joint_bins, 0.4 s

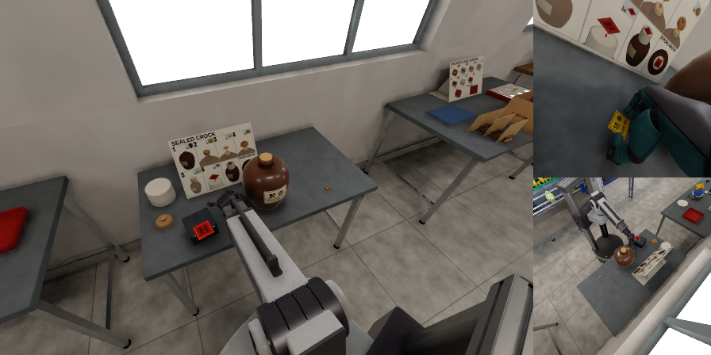R joints 16 69 56 -30 -42 50, 606 -214 4, -3 1 -100, 65 -76 -2, 20, tips 17 21 106, 17 75 105, 6 37 87, -9 31 78, -18 32 70. Torso joints 622. Base. Head -42 45. Camera 14 116 885, 53 -47 -70, -67 -74 0

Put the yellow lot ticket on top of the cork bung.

128 127 129 128 129 128 69 128 128 128 128 128 128 128 128 128 128 128 128 128 128 128 128 128 128 128 128 128
